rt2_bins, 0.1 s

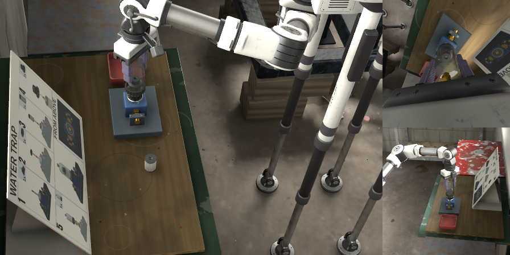R 716 211 181, 0 0 -100, 66 75 0, 49. Base. Camera 768 1371 1338, -12 -64 -76, -99 9 7

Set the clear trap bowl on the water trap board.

0 128 129 142 128 128 113 170 128 128 128
